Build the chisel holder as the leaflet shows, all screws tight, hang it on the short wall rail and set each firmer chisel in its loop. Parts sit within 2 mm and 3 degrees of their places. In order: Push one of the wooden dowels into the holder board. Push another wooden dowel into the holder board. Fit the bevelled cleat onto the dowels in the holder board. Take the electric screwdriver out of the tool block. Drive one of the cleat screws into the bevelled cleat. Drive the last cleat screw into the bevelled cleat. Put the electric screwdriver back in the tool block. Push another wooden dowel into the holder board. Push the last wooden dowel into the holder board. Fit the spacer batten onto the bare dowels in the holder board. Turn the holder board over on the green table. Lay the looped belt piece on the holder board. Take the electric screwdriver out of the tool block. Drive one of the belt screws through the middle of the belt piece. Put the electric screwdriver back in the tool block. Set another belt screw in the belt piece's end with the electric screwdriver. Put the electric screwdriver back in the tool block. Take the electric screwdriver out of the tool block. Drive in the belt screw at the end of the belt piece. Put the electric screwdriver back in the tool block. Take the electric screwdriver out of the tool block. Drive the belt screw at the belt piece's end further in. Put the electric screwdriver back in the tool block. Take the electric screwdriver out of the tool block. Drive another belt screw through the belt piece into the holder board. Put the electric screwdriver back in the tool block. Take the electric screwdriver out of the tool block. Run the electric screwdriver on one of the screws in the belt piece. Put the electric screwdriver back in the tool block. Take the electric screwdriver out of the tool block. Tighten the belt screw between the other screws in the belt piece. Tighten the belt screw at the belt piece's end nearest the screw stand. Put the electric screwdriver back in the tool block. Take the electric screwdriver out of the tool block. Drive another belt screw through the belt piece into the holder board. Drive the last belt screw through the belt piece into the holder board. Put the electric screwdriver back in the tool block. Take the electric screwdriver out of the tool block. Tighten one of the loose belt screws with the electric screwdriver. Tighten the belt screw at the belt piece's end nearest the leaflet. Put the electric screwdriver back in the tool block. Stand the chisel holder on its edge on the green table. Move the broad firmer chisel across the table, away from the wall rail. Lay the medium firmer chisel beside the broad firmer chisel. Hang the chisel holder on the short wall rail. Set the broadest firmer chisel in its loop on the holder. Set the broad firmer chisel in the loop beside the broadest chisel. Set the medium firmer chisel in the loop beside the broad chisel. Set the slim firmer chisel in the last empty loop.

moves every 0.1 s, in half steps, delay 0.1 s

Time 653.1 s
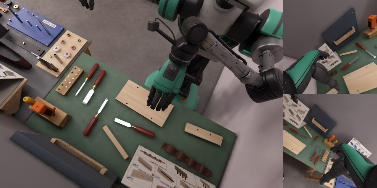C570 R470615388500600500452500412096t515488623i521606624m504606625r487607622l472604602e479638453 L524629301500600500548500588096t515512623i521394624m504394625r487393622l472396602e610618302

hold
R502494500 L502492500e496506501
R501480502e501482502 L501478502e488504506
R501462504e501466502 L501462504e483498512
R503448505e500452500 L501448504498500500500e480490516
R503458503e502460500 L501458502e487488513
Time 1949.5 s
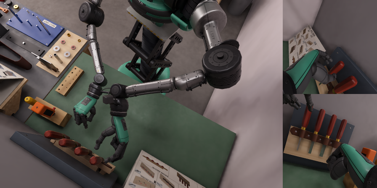C570 R449694279490569429447436445000t521544581i517548625m506544574r490540566l478539560e450660409 L478652250433537436431500572042t515481624i524425626m507425625r490460566l479461559e566600307

L480512479
L474512480
L473516482
L484508488
L495502497
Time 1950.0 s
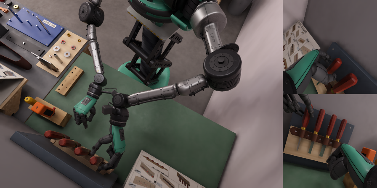C570 R448694279490569429446436445000t521544581i517548625m506544574r490540566l478539560e450660409 L473656245428540444439501579042t515481624i524425626m507425625r490460566l479461559e566603306

hold
hold
hold
hold
L500500500t500497500i499504500m500503500
Lt500495500i499507500m500505500
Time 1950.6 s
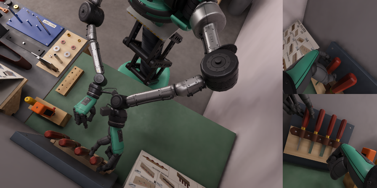C570 R448694279490569429446436445000t521544581i517548625m506544574r490540566l478539560e450660409 L472656244428540444439501579042t515481624i524425626m507425625r490460566l479461559e565603306

Lt500495500m500505500
Lt500495500i500506500m500505500
Lt500496500m500505500
Lt500496500
Lt500496499i500503499
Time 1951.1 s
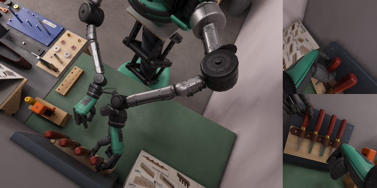C570 R448694279490569429446436445000t521544581i517548625m506544574r490540566l478539560e450660409 L472656244428540443439501579027t515475624i523434626m507432625r490460566l479461559e565603306

Lt499498500i500500499
Lt500497499i500502499m500502499
Lt500492498i500504499m500504499r500500498l500500498
Lt501489497i499506499m500505498r500500497l501500497
Lt500489498r500500497
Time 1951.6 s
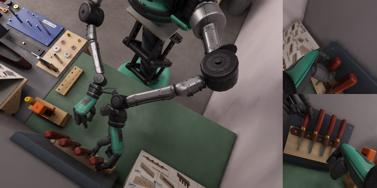C570 R448694279490569429446436445000t521544581i517548625m506544574r490540566l478539560e450660409 L472656244428540443439501579023t516472624i524435625m507435625r490460566l478461559e565603306

Lt500491498r500500497l501499497
Lt500493499i500504499m499503500r500500497
Lt500498500i500502500m500500501r500500497l500499498
L496504493500500498500t500501501i500501500r500500497l500499498
Lt499502501i500500499m500499501r499499498
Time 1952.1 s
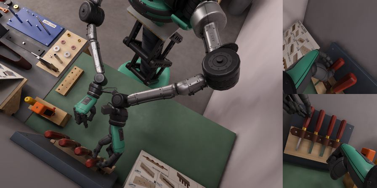C570 R449693280490569429447436445000t521544581i517548625m506544574r490540566l478539560e450660409 L473655245428539444439501579014t516466623i524436625m506438624r491460561l479460555e565603306

Li500500499m500498500l501500500
Lt499501500r499499501l501500501
L497502497500496500500m500499500r500500503l501501502
L497500497500490500500l501501502
L494500499500480500500t500499500r500500503l501501502
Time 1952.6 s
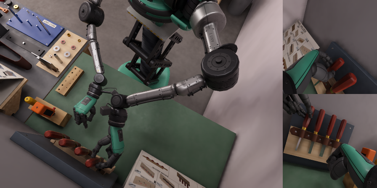C570 R448693280490569429447436445000t521544581i517548625m506544574r490540566l478539560e450660409 L472656245428540443438501579021t515471624i524435625m506436625r490459560l478460555e565603306

L492500500500472500500t500497500r500500501
L489500502500466500500t500500501i500499501m500499501r500501504l500500504
L487500501500464498500
L490502500500466498500m500499500
L492502500500472500500
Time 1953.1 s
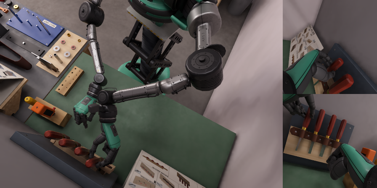C570 R448693280490569429447436445000t521544581i517548625m506544574r490540566l478539560e450660409 L471655245444540428421501562023t515472625i524434626m506435626r490460565l478461559e552604307

L496502501500482500500
Lt500499499
hold
hold
hold
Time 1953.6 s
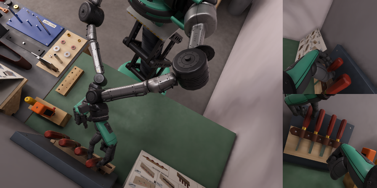C570 R448694279490569429447436445000t521544581i517548625m506544574r490540566l478539560e450660409 L471656245455541421413501550024t515473624i524433626m506434625r490460566l478461560e545605308

hold
hold
hold
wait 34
L503500497500510502500
L505502497497522503500
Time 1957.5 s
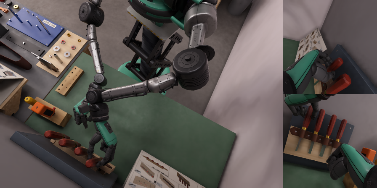C570 R448694280490569429447436445000t521544581i517548625m506544574r490540566l478539560e450660409 L471656245455541421414501550024t515473624i524433626m506434625r490460566l478461560e545605308

L509502498497530505500
L511502498497534505500e557488495
L511500498497532505500
L508500500497528505500
L504500501497516503500
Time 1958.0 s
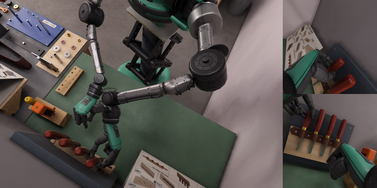C570 R449694279490569429447436445000t521544581i517548625m506544574r490540566l478539560e450660409 L472656245435536433428500570024t515473624i524434626m506434625r490460566l478461560e558603306

hold
hold
hold
hold
L503498503t500502500i500498499m500498500
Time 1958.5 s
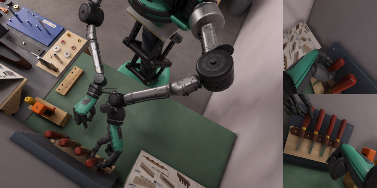C570 R448694279490569429446436445000t521544581i517548625m506544574r490540566l478539560e450660409 L473656245430535438434500575023t515472624i524434626m506434625r490460566l478461560e562603306

L508496508t500508500i500492499m500492500
L512492511t500510500i500490500m500490500
L515490514
L529484525
L541480534
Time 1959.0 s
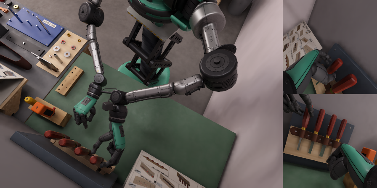C570 R448694279490569429446436445000t521544581i517548625m506544574r490540566l478539560e450660409 L475655247430535438434500575042t515481624i524425625m506425625r490460566l478461560e565603306

L531484528
hold
hold
hold
hold
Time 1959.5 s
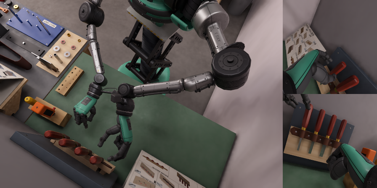C570 R449693280490569429447436445000t521544581i517548625m506544574r490540566l478539560e450660409 L481652252430535438434500575044t515483624i524424625m506424625r490460566l478461560e572602307

hold
L502498500
hold
hold
R495500503 L496500501
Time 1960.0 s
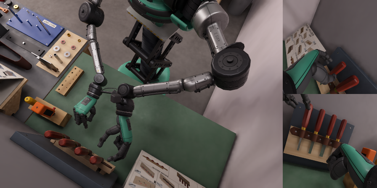C570 R448694279490569429447436445000t521544581i517548625m506544574r490540566l478539560e450660409 L481652252430535438434500575044t515483624i524424625m506424625r490460566l478461560e572602307

R492500506 L491500504500502500500 B500501502
R490500510500502500500 L486498507 B501502505
R487500511 L484498509500504500500 B501502507
R481500512500504500500 L477500509500504500500 B500503508
R474500516500504500500 L470500514500504500500 B500504510
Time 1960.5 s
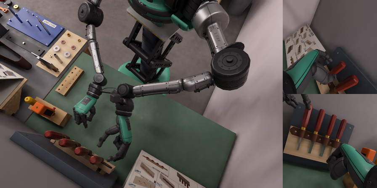C570 R448694280490569429447436445000t521544581i517548625m506544574r490540566l478539560e448661409 L480652252430535438434500575044t515483624i524424625m506424625r490460566l478461560e572602307

R472498522500506500500 L467498517500504500500 B501505511
R468498523500506500500 L465500519500506500500 B501505513
R464500524500506500500e476500523 L459500519500506500500e467492499 B501506515
R461500528500506500500e474498525 L454498520500506500500e463492500 B501506517
R458498531500508500500e473500529 L451498524500508500500e461494499 B501507518
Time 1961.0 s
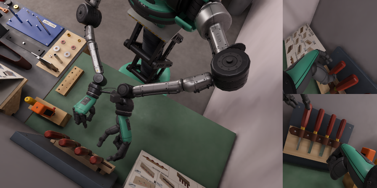C570 R448694280490569429446436445000t521544581i517548625m506544574r490540566l478539560e446662409 L480652252430535438434500575044t515483624i524424625m506424625r490460566l478461560e571601306

R455500535500508500500e474504533 L449500525500508500500 B501507519
R453500536500508500500e472504534 L444500528500508500500 B502508520
R450500538500508500500e471502536 L440500527500508500500 B502508521
R448500539500508500500e471502536 L438500529500510500500 B502509523
R445500541500510500500e473500539 L437498531500510500500 B501509524
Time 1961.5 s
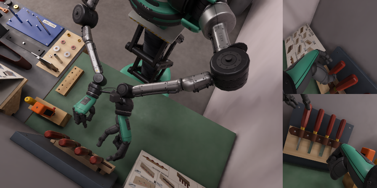C570 R448694280490569429446436445000t521544581i517548625m506544574r490540566l478539560e441663408 L480652252430535438434500575044t515483624i524424625m506424625r490460566l478461560e570601306

R443500542500510500500e473500539 L437498533500510500500 B501509524
R443500544500510500500e470500540 L435498534500510500500 B501509524
R442498546500510500500e470498542 L431498533500510500500 B502510525
R441500544500510500500e472496543 L429502533500510500500 B502510525
R441500542500510500500e472494543 L431500531500512500500 B502510525
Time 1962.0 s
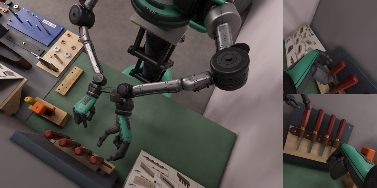C570 R448694280490569429446436445000t521544581i517548625m506544574r490540566l478539560e438663407 L480652252430535438434500575044t515483624i524424625m506424625r490460566l478461560e571601306

R441500544500510500500e474494543 L433500534500512500500 B502510525
R442498546500510500500e474494543 L432498536500510500500 B502510525
R443498544500510502500e474492541 L433496534500510500500 B501510525
R443502544500510500500e475492539 L433500532500510500500 B501510525
R443498542500510500500 L435498532500510500500 B501509524
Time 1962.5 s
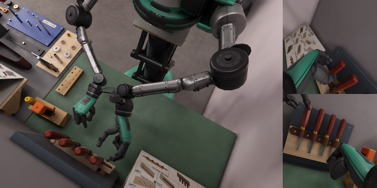C570 R448694280490569429447436445000t521544581i517548625m506544574r490540566l478539560e435661406 L480652252430535438434500575044t515483624i524424625m506424625r490460566l478461560e572603308

R445500541500510500500 L437498531500510500500 B502509523
R448500539500510500500 L440500529500508500500 B502508522
R450500538500508500500 L442500528500508500500 B502508521
R453500534500508500500 L445500526500508500500 B501508521
R455500533500508500500e481482528 L449498527500508500500 B501508519
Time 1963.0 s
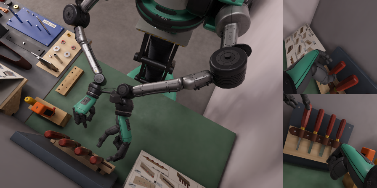C570 R448694280490569429446436445000t521544581i517548625m506544574r490540566l478539560e433658404 L480652252430535438434500575044t515483624i524424625m506424625r490460566l478461560e572605310

R460498530500506500500e482482525 L453500524500508500500 B501507518
R463498528500506500500e482484525 L456498521500508500500 B501506516
R465502527500506500500 L461500518500506500500 B501506515
R468500523500506500500 L463498518500504500500 B501505513
R473498518500504500500 L468498515500504502500 B501504512
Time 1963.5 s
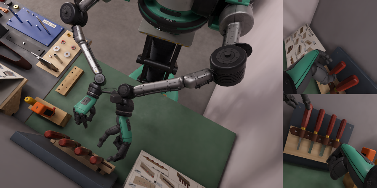C570 R448694280490569429446436445000t521544581i517548625m506544574r490540566l478539560e431655402 L480652252430535438434500575044t515483624i524424625m506424625r490460566l478461560e573606312

R478500517500504500500 L475500513500504502500 B501504510
R480500514500504500500 L479500512500504500500 B500503508
R487500511 L484500509 B500502506
R492498508 L488500506500502500500 B500502504
L493498504 B500501502
